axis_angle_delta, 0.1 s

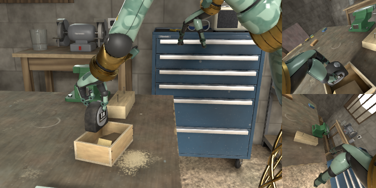R 413 20 250, 0 0 -100, 100 0 0, 81, tips 13 -10 103, 18 89 104, 3 90 105. L 409 393 121, 13 -23 -96, -86 -51 0, 17, tips 12 -17 104, 12 -55 105, 5 -38 53. Camera -152 709 352, 73 -61 -30, -64 -77 0

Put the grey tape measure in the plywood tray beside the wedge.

right position: 0.0 0.0 0.0
left position: 0.0 -0.1 -0.7; rotation: 0.50 -0.41 -0.76 0.6; gripper: 0.2; thumb: 0.2 -1.9 -0.5; index: 0.3 1.8 -0.6; middle: 0.0 0.0 0.0
